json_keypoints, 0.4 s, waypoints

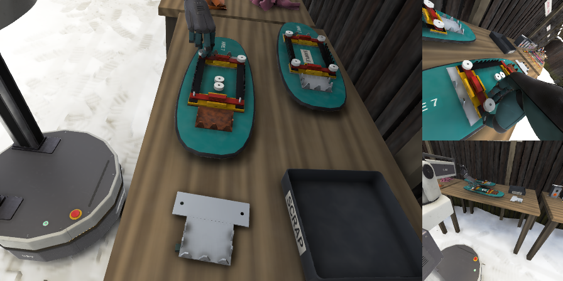R 647 95 924, 0 2 -100, 46 -89 -1, 32, tips 15 24 122, 24 71 123, 7 71 123, -8 31 78, -18 32 70. Base. Camera 684 -661 1338, 3 68 -73, 99 7 10
{"arm": {"points": [646.9, 93.3, 1043.6, 635.0, 118.4, 924.0, 659.2, 72.2, 923.2], "thumb": [15.1, 24.0, 121.8], "index": [23.7, 71.1, 123.4], "middle": [6.7, 71.2, 123.0], "ring": [-8.3, 31.4, 78.4], "little": [-18.0, 32.4, 70.2]}, "base": [0.0, 0.0, 0.000]}

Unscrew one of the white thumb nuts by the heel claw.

{"arm": {"points": [648.3, 93.6, 1040.3, 658.1, 117.7, 920.3, 637.5, 70.2, 920.2], "thumb": [14.4, 23.9, 121.7], "index": [24.2, 70.4, 123.3], "ring": [-8.3, 31.3, 78.0], "little": [-17.7, 32.6, 70.3]}, "base": [-0.4, 0.3, -0.001]}
